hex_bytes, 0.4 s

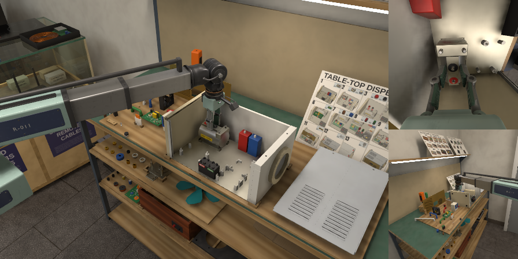R 58 723 999, 0 100 0, -64 0 -77, 32. Base. Camera 829, -1 60 80, 100 2 0

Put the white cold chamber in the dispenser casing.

7FE8006FF8008017E3ABC800800800
